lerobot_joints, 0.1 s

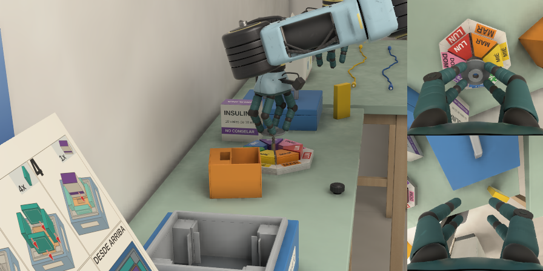R joints 100 36 -104 83 -83 82 -60, 552 -182 182, 4 0 -100, 26 -96 1, 46, tips 19 -31 131, 19 31 131, -19 31 131, -19 -31 131. L joints 69 39 -81 100 -106 89 149, 467 140 87, -1 0 -100, 2 100 0, 28, tips 19 23 131, 19 -22 131, -19 -23 131, -19 24 131. Torso joints 770. Base. Camera -570 1263 545, 72 -63 -30, -67 -74 -4
{"right_j1.pos": 100.3, "right_j2.pos": 36.2, "right_j3.pos": -104.0, "right_j4.pos": 82.7, "right_j5.pos": -82.5, "right_j6.pos": 81.6, "right_j7.pos": -60.2, "right_grip.pos": 42, "right_thumb_x.pos": 18.6, "right_thumb_y.pos": -31.4, "right_thumb_z.pos": 130.6, "right_index_x.pos": 18.6, "right_index_y.pos": 31.3, "right_index_z.pos": 130.7, "right_middle_x.pos": -18.6, "right_middle_y.pos": 31.0, "right_middle_z.pos": 130.9, "right_ring_x.pos": -18.6, "right_ring_y.pos": -31.2, "right_ring_z.pos": 130.9, "left_j1.pos": 69.5, "left_j2.pos": 39.2, "left_j3.pos": -80.6, "left_j4.pos": 99.8, "left_j5.pos": -106.1, "left_j6.pos": 89.1, "left_j7.pos": 148.5, "left_grip.pos": 25, "left_thumb_x.pos": 18.9, "left_thumb_y.pos": 22.6, "left_thumb_z.pos": 130.7, "left_index_x.pos": 18.6, "left_index_y.pos": -21.5, "left_index_z.pos": 130.6, "left_middle_x.pos": -18.6, "left_middle_y.pos": -22.7, "left_middle_z.pos": 130.8, "left_ring_x.pos": -18.6, "left_ring_y.pos": 24.0, "left_ring_z.pos": 131.0, "t1.pos": 770.2, "forward.pos": 0.0, "left.pos": 0.0, "turn_left.pos": 0.0}

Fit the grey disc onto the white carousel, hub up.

{"right_j1.pos": 100.3, "right_j2.pos": 36.2, "right_j3.pos": -104.0, "right_j4.pos": 82.7, "right_j5.pos": -82.5, "right_j6.pos": 81.6, "right_j7.pos": -60.2, "right_grip.pos": 42, "right_thumb_x.pos": 18.6, "right_thumb_y.pos": -31.6, "right_thumb_z.pos": 130.6, "right_index_x.pos": 18.6, "right_index_y.pos": 31.6, "right_index_z.pos": 130.8, "right_middle_x.pos": -18.6, "right_middle_y.pos": 31.4, "right_middle_z.pos": 130.9, "right_ring_x.pos": -18.6, "right_ring_y.pos": -31.5, "right_ring_z.pos": 131.0, "left_j1.pos": 69.2, "left_j2.pos": 38.7, "left_j3.pos": -81.0, "left_j4.pos": 99.4, "left_j5.pos": -106.8, "left_j6.pos": 88.9, "left_j7.pos": 148.8, "left_grip.pos": 12, "left_thumb_x.pos": 18.6, "left_thumb_y.pos": 19.1, "left_thumb_z.pos": 129.2, "left_index_x.pos": 18.6, "left_index_y.pos": -15.7, "left_index_z.pos": 128.9, "left_middle_x.pos": -18.6, "left_middle_y.pos": -16.0, "left_middle_z.pos": 129.0, "left_ring_x.pos": -18.6, "left_ring_y.pos": 16.5, "left_ring_z.pos": 129.1, "t1.pos": 770.2, "forward.pos": 0.3, "left.pos": -0.1, "turn_left.pos": 0.0}
